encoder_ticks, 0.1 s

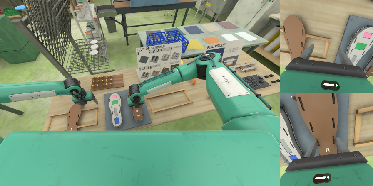R joints 80 11 -116 105 73 -66 86, 423 28 850, -1 0 -100, 24 -97 0, 68. L joints 92 70 -123 123 -108 63 -110, 424 359 901, 0 0 -100, 23 -97 0, 86. Torso joints 728. Base. Head 0 57. Camera 125 2 1505, 55 0 -84, 0 -100 0
2964,2174,730,3243,2874,1296,3023,68,3096,2845,643,3443,821,2770,797,86,728,0,0,2048,2048,2694

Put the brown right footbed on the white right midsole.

2961,2173,728,3241,2870,1297,3023,62,3096,2845,643,3443,821,2770,797,86,728,0,0,2048,2048,2694
